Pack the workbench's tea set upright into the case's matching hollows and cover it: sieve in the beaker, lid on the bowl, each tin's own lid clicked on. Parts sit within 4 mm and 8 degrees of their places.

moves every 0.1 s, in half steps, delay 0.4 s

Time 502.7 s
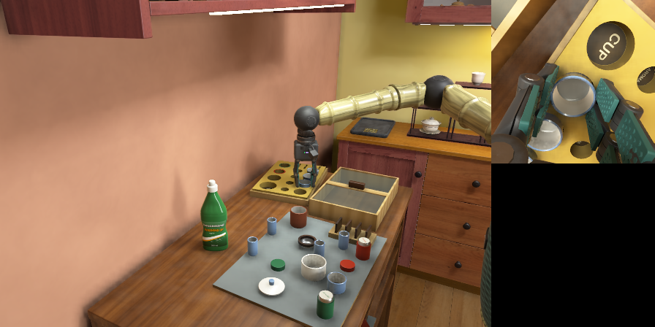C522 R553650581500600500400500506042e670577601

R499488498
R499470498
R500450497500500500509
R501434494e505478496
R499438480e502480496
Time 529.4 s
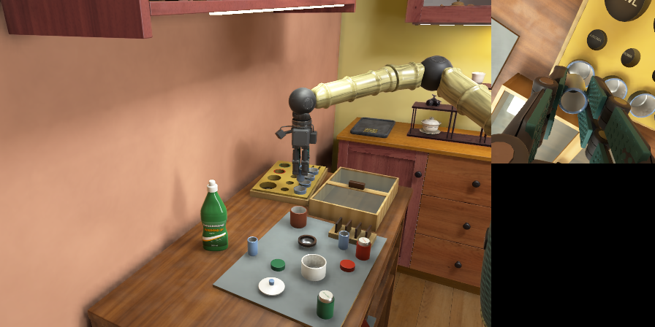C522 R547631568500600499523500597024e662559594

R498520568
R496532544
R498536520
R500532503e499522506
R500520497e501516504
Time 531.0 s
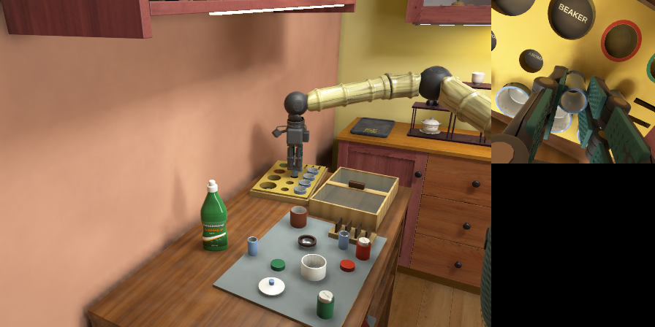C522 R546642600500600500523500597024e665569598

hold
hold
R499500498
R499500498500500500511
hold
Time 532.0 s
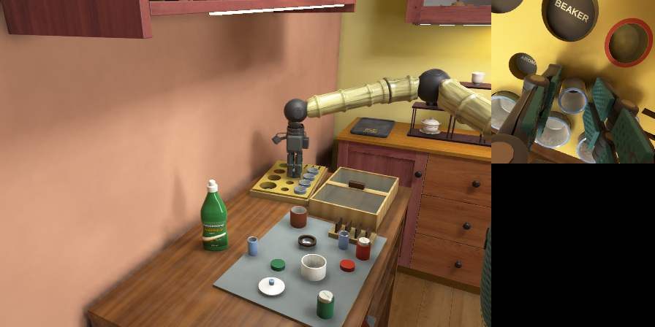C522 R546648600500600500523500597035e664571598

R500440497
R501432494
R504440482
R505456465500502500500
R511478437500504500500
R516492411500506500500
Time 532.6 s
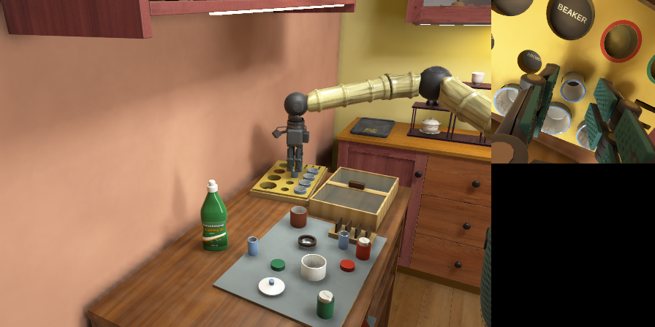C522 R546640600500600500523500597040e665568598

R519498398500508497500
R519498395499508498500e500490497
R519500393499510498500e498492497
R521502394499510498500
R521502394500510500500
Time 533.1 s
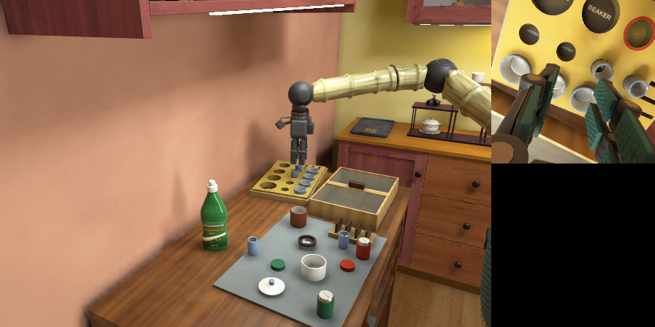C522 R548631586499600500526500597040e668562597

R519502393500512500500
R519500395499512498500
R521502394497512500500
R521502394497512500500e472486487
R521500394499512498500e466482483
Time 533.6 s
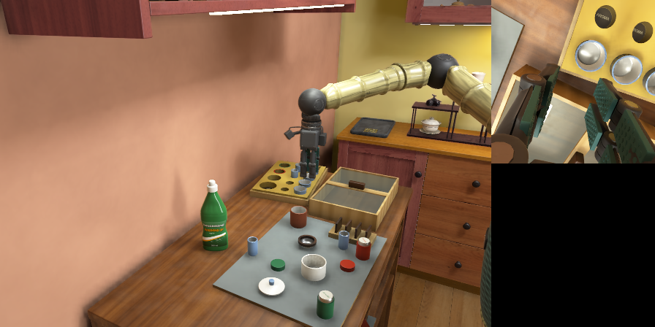C522 R553631560500600500534500594040e667557595

R518500394499510498500e460478478
R519500393499510498500e456480476
R521500394500510500500
R521502394498510501500
R518502397497508500500
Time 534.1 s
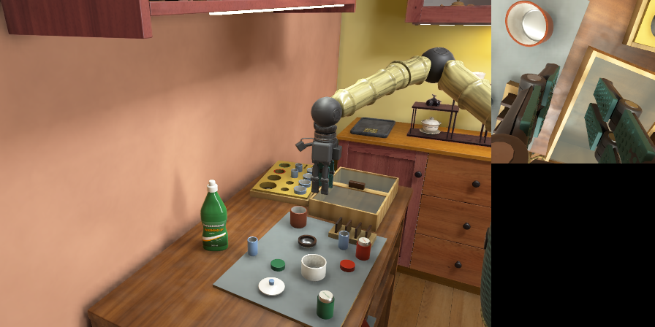C522 R559631528500600500545500589040e659551591

R517504405499506498500
R513516426499504498500
R510528451
R505536478498502501500
R501534492
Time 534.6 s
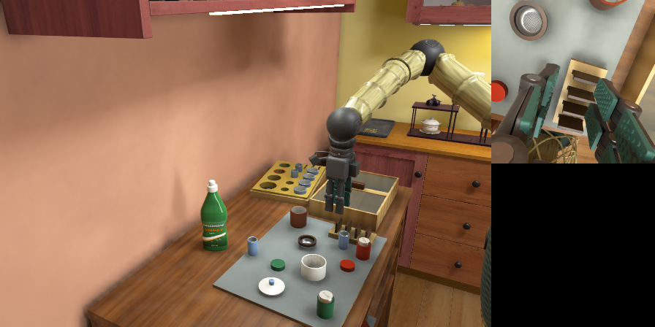C522 R565632499500600500553500585040e646544582

R499518498e492516503
R500506500
hold
hold
R500502503
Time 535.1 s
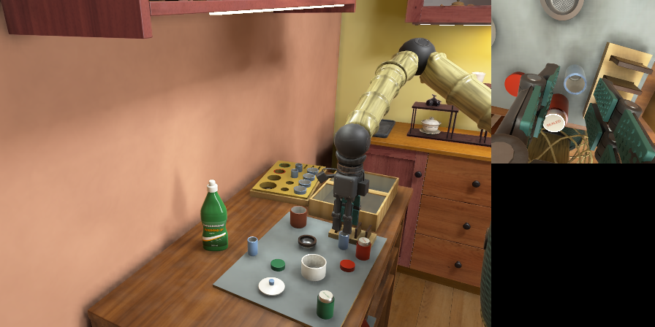C522 R567639487500600500556500583040e637543577

R499508506
R499510506
R500512503
R500520500
R502528499
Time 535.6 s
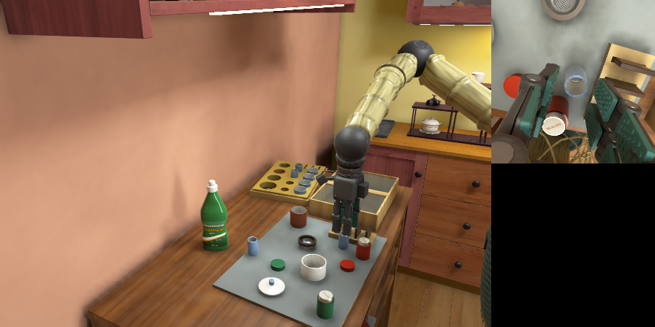C522 R567640487500600500555500583040e637545578

R500528500
R499520498
R499510498
R502504499
hold
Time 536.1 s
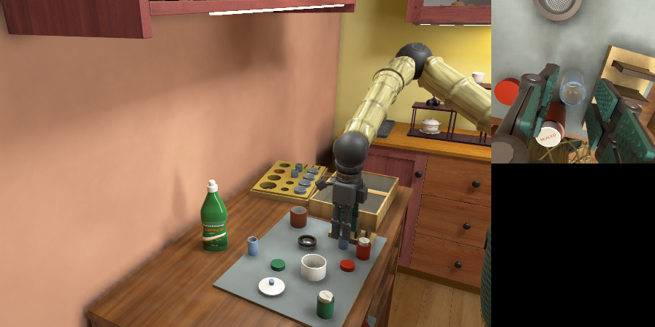C522 R567645488500600500555500583040e635547578

R500500500500500500480
hold
hold
hold
hold
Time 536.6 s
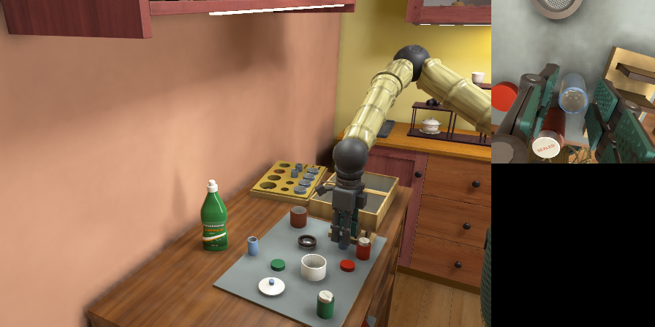C522 R567648488500600500555500583040e634548578

R500498500500500500494
hold
hold
hold
R500482500
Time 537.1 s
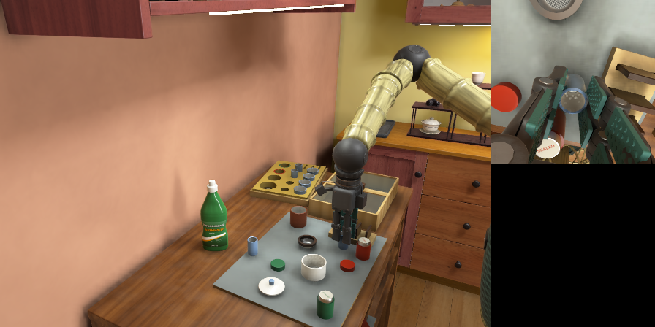C522 R567648488500600500555500583024e634548578

R500460500
R502440499
R498430501e523476500
R496436514
R491454530
R482474558
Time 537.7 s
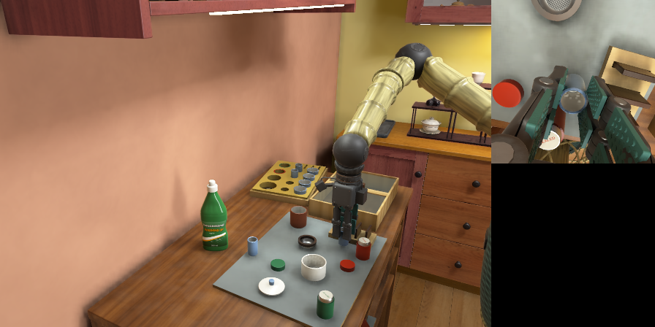C522 R567644489500600500555500583024e636546578

R475490581
R472502596
R471504602
R471500602e538528529
R471500602e533530525
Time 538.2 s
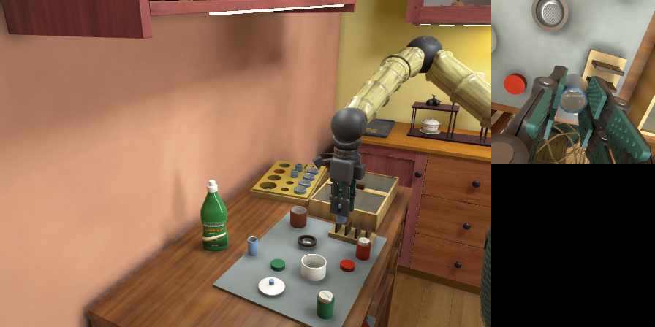C522 R565629496500600500555501583024e645542581

R470502603
R471502602
R470500600
R470500600
R470504603
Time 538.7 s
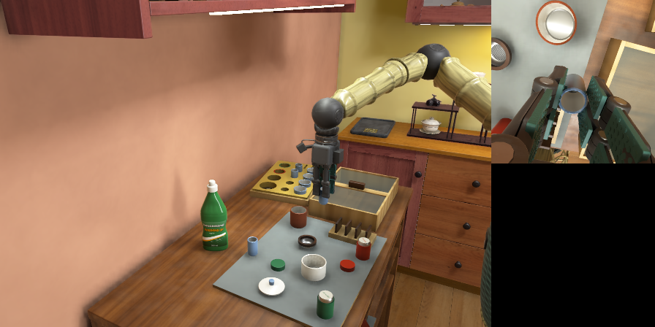C522 R557629523500600499555501583024e655550589

R471504602
R470504600
R470506600e498522507
R470506598e492524506
R472510591
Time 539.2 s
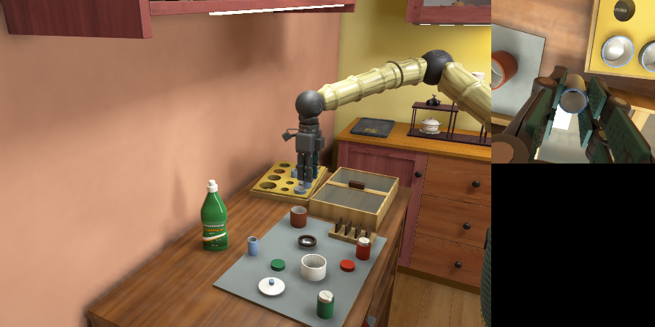C522 R549630552500600499555501583024e661555592

R479522567
R487534541
R491538517
R495532504
R500520497
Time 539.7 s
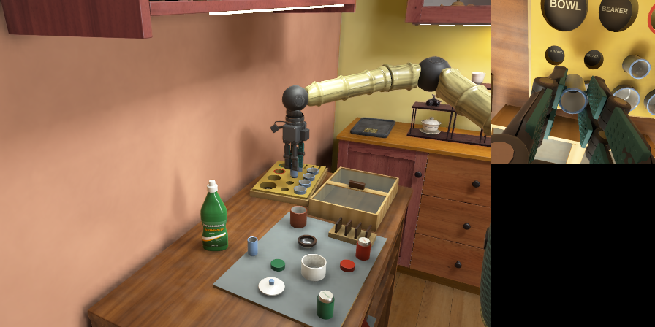C522 R542632580500600499556501583024e660560594

R500506497
hold
hold
R500502500
R500508503
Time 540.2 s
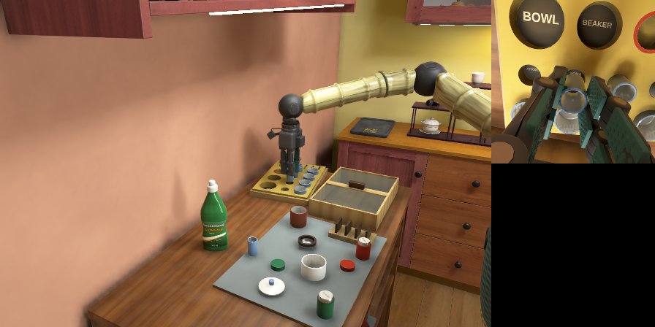C522 R540641586500600500555500583024e658564595

R500520503
R500528500
R499528498
R499520498
R502510499
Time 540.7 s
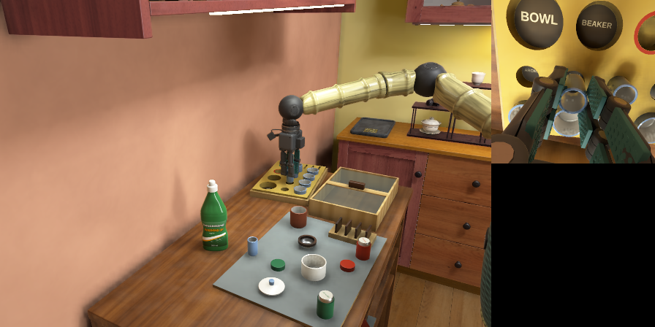C522 R540642586500600500555500583024e658565595

R502504499
hold
hold
R499500498500500500511
hold
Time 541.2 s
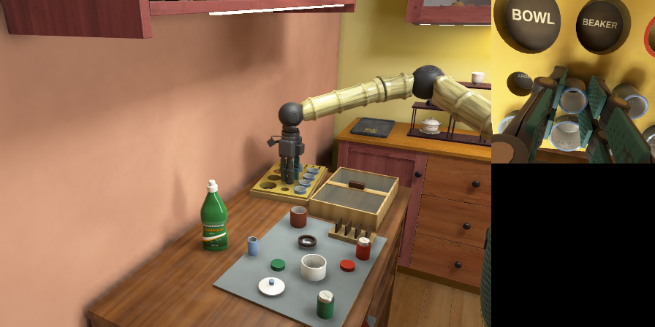C522 R540648586500600500555500583024e657567595

hold
hold
R500488500
R500470500
R500450497500500500509
R500436497
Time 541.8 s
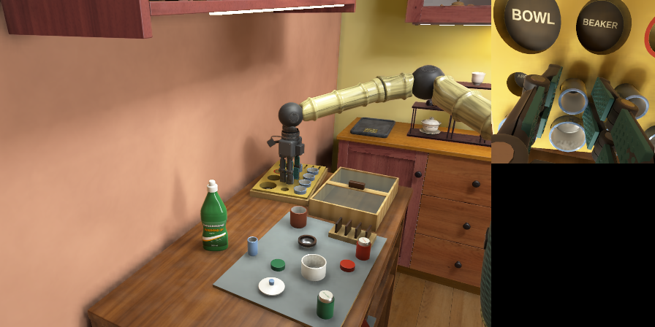C522 R540648586500600500555500583036e657567595

R497434490500496500500
R490446475500494500500
R481464451500486500500
R473482424500476500500e466494486
R469490410500470500500
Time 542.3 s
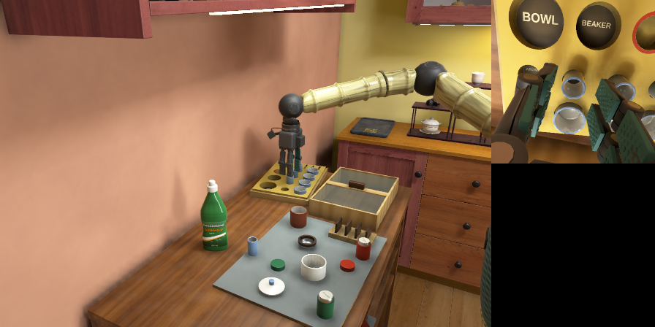C522 R540638586500600500555500583045e658563595

R469494410500466500500
R470494414500464500500
R471494418500464500500
R473494424499464498500
R476494427499464498500
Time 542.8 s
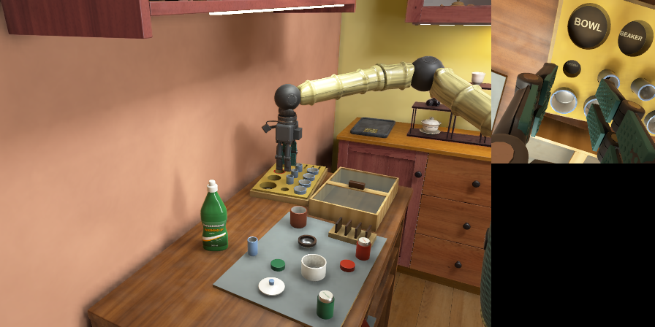C522 R534629571500600500540500591045e652559591

R477494429498464501500
R477494429498464501500
R477496432500464500500e458506480
R475496433500464500500
R476496435498464501500
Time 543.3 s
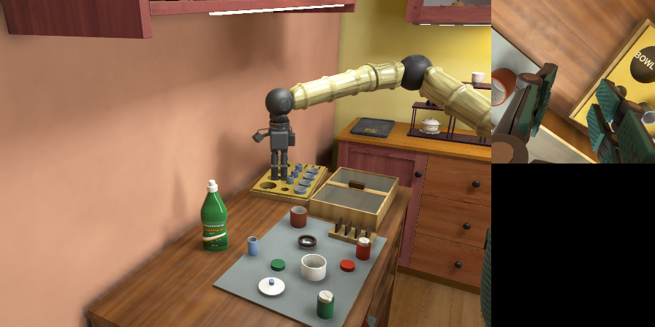C522 R527628549501600500506500600044e640557585

R478494433498464501500
R478494431500464500500
R475496430500464500500
R474494429498466501500
R474494426498464501500
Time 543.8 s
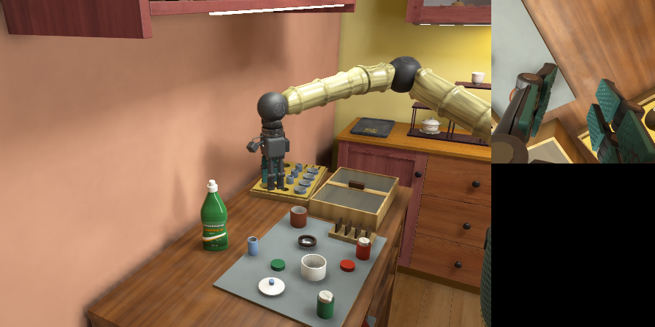C522 R520626530500600500472500596045e629557579

R473494421500464500500
R470494414500464500500
R470494411500466500500
R469496410500468500500e443512448
R472504420498474501500e452514456
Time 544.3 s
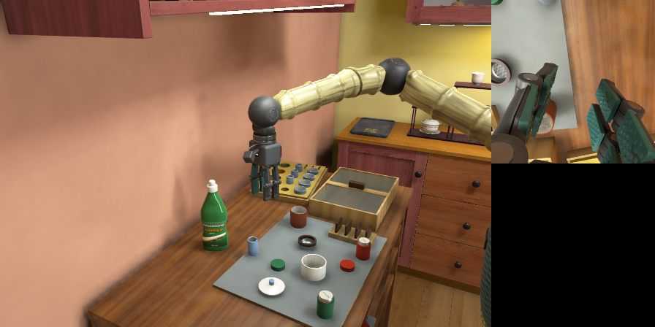C522 R513625510500600500440500580044e616557570

R480520442498484501500
R489528470498492501500
R497534487
R500528497
hold
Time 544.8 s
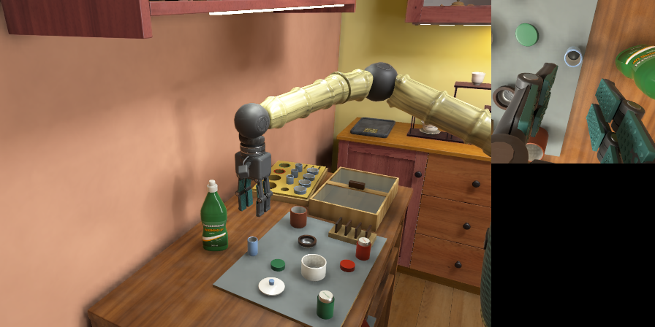C522 R505624486501600500419500558044e602559556

hold
hold
hold
R501522504
R503542508
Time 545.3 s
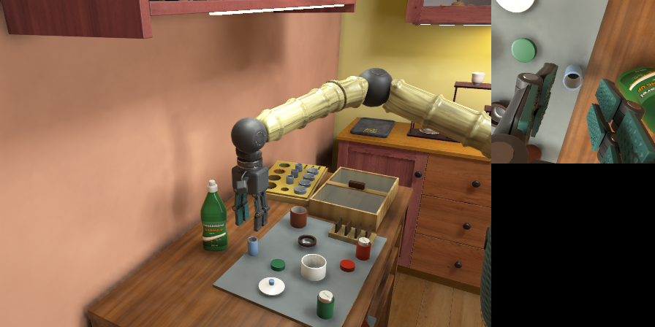C522 R503631482500600499417500555045e599562554

R502548506
R500542500
R500538497
R500536500
R500530500
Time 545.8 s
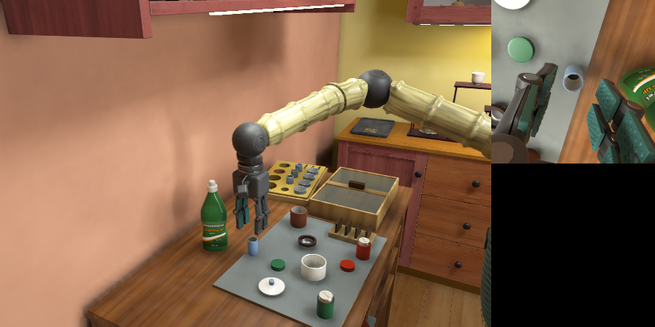C522 R504636483500600499417500555045e599564555

R502522499
R502512499
hold
hold
R500498500500500500476
